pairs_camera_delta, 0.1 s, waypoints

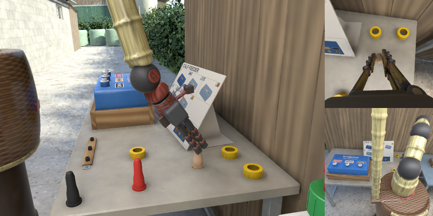R 108 112 828, 55 70 45, 39 26 -88, 21. Camera 1197, -4 -95 -29

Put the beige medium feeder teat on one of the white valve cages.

position x=-22 y=-48 z=+17 rotation rx=-0.2 ry=-0.4 rz=+0.1 grip=-4
